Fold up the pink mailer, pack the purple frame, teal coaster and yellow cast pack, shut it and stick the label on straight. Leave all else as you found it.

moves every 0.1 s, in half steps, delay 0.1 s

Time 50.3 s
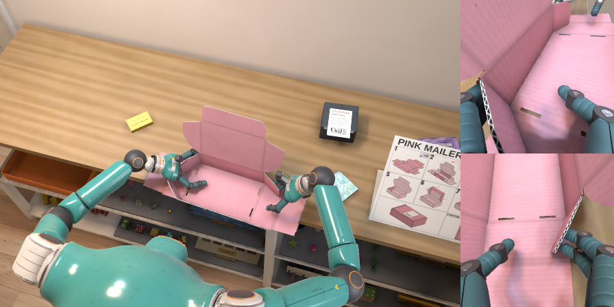C558 R520856427446582520535500594067t500458646i512543646m488541647e563813341 L464862454586550508499518402072t500538645i512449646m488450646e360835399

R448504486
R454500499i500496501
R492490506496506502500i500496501e503490507
R536480508491512504500
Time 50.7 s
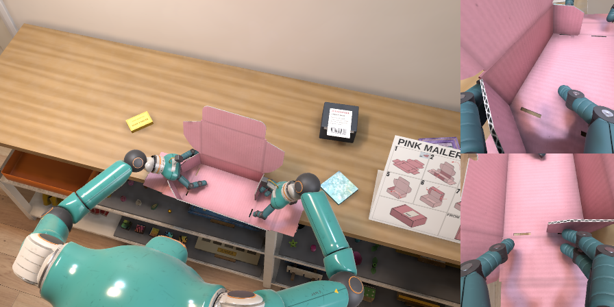C558 R511855424446582520535501594065t500458646i512541647m488541647e563814341 L464862454586550508499518402072t500539645i512450646m488449646e360835399

R573474507487518506500
R585474500487520506500
R563490470490514502500i500501499
R530512439494508501500i500502499
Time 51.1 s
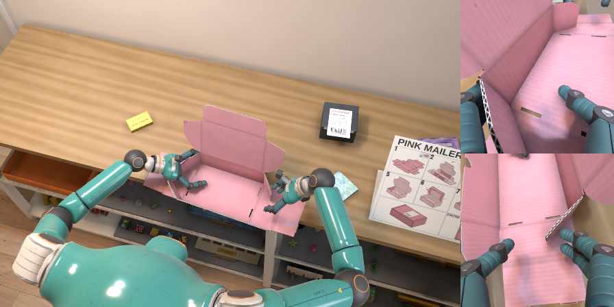C558 R526850424446582520547510588064t500458646i512539647m488541647e567809337 L464862454586550508499518402072t500539645i512450646m488449646e360835399

R507526422
R495530424
R481532436
R473530459
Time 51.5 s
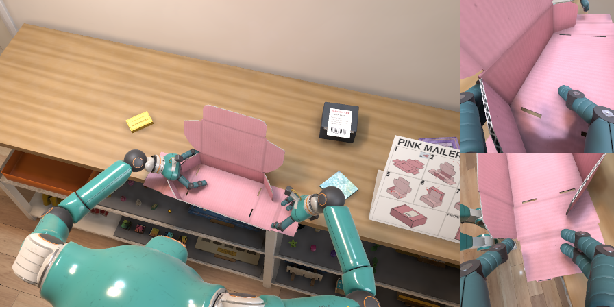C558 R527856408447582520549511586065t500458646i512541646m488541647e570809321 L464862454586550508499518402072t500539645i512449646m488449646e360835399

R475520502496504502500
R482506539493510503500
R488496553489516505500
R493492553489518505500
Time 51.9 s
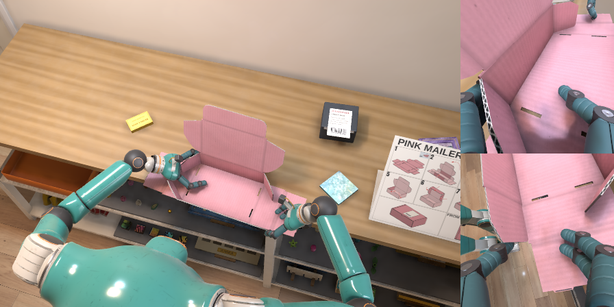C558 R522858410446582520554515583065t500458646i512541646m488539646e568812326 L464862454586550508499518402072t500539645i512449646m488449646e360835399

R488488551493510503500
R478486549498502501500
R471486548507488497500
R468484547517474495500
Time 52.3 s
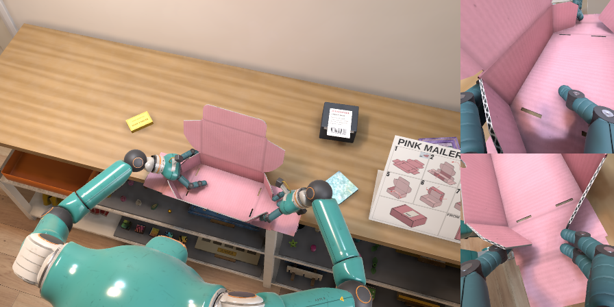C558 R518856420446582519557519580064t500458646i512538646m488541647e564813337 L464862455586550509499518402073t500539645i512448646m488450646e360835399

R462482543525466491500i500505501
R456486535526462491500
R450496524517474495500
R446506517
